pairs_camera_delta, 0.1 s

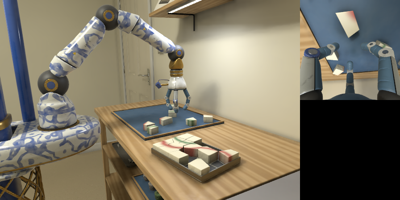R 128 38 988, 5 98 18, 24 -19 95, 58, tips 0 -37 147, 32 18 146, -32 18 146. Base. Camera 310, -4 -98 -19

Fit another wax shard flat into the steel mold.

position x=+2 y=-13 z=+68 rotation rx=+0.8 ry=+5.0 rz=+0.7 grip=-1 thumb thumb_x=+0 thumb_y=+0 thumb_z=+0 index index_x=+0 index_y=+0 index_z=+0 middle middle_x=+0 middle_y=+0 middle_z=+0 | base forward=+0 left=+0 turn_left=+0.0
